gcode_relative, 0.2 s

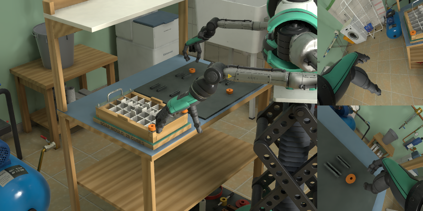R 469 -583 861, 0 0 -100, 95 -31 0, 35, tips 15 22 124, 24 72 125, 6 72 125, -10 40 66, -21 39 59. L 336 449 1069, 0 0 -100, -100 0 0, 96, tips 15 12 123, 21 -106 124, 4 -106 125, -13 -107 122, -28 -104 102. Base. Camera 88 1728 1833, 21 -86 -47, -97 -22 -3

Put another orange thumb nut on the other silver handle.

T1 G91 G1 X-2.8 Y26.2 Z-1.2 A0.0 B0.0 C0.0 S35.6
